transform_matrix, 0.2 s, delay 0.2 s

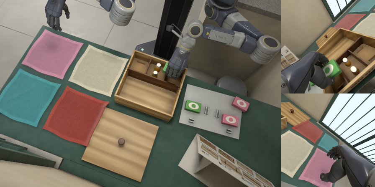R 439 -432 242, 0 0 -100, 100 0 0, 62, tips 15 8 125, 21 85 125, 4 86 125, -12 86 122, -28 89 109. L 395 123 150, 0 0 -100, -100 10 0, 46, tips 15 -17 124, 21 -78 125, 4 -77 125, -12 -76 122, -28 -86 110. Base. Camera 949 132 1130, -35 -9 -93, -40 91 7
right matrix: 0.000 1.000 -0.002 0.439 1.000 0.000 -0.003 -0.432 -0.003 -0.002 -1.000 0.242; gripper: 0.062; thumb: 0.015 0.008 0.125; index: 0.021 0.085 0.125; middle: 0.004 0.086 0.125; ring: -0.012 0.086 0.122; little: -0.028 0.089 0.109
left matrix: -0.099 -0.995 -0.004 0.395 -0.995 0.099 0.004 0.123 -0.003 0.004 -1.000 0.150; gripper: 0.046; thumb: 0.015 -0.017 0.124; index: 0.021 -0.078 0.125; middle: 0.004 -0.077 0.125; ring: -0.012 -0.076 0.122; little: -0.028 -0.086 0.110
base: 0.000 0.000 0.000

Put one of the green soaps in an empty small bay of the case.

right gripper: 0.063; index: 0.021 0.085 0.126; little: -0.028 0.090 0.109
left matrix: -0.058 -0.998 -0.003 0.398 -0.998 0.058 0.005 0.055 -0.005 0.003 -1.000 0.151; gripper: 0.031; thumb: 0.016 -0.055 0.112; index: 0.020 -0.056 0.120; middle: 0.004 -0.065 0.122; ring: -0.012 -0.070 0.121
